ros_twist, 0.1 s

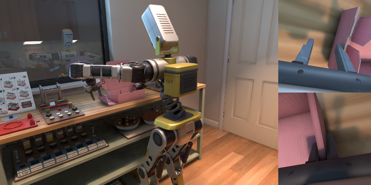R 509 -104 24, 52 0 -85, 0 -100 1, 9. L 494 274 69, 20 -30 -93, 1 -95 31, 47. Base. Camera -765 779 453, 79 -55 -27, -58 -81 -4

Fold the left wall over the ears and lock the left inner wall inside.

right_twist: {linear: {x: 0.000, y: 0.000, z: 0.000}, angular: {x: 0.00, y: 0.00, z: 0.00}}
right_gripper: {position: 0.008}
left_twist: {linear: {x: 0.007, y: -0.161, z: 0.050}, angular: {x: 0.02, y: -0.05, z: 0.01}}
left_gripper: {position: 0.072}
cmd_vel: {linear: {x: 0.000, y: 0.000}, angular: {z: 0.00}}
